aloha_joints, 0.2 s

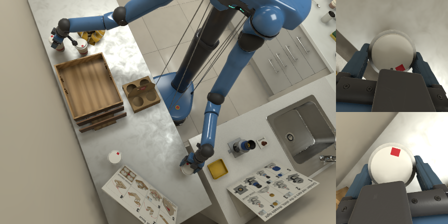R joints 42 44 38 -14 -54 28, 570 -712 966, 22 -47 -86, -90 -44 0, 83. L joints 25 25 74 5 -76 -12, 628 447 968, 40 9 -91, 22 -98 0, 84. Torso joints 807. Base. Camera 866 181 2145, -34 -4 -94, -62 76 19
[0.431, 0.437, 1.295, 0.088, -1.322, -0.214, 0.89, 0.729, 0.775, 0.658, -0.248, -0.940, 0.488, 0.88, 0.807, 0.000, 0.000, 0.000]

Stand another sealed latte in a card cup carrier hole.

[0.433, 0.438, 1.311, 0.092, -1.341, -0.223, 0.84, 0.729, 0.764, 0.700, -0.240, -0.969, 0.473, 0.84, 0.807, 0.000, 0.000, 0.000]
